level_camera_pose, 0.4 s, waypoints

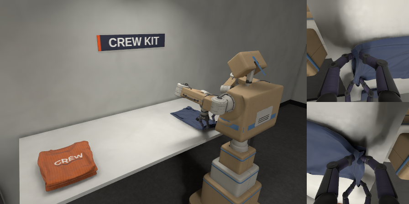R 540 789 1472, -23 97 -2, 53 11 -84, 2, tips 0 -10 145, 0 8 144. L 424 789 1395, 12 97 20, -56 -10 82, 2, tips 0 7 144, 0 -11 145. Base. Camera 1633, 0 37 93, 100 -1 0
R635697618477597498553511416002t500500500i500500500 L606697599512597520444490582002t500500500i500500500 B500500500

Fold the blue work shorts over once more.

R634685619477597498553511416001t500525485i500466477 L605686600511597520444490582000t500490495i500516493 B500500501
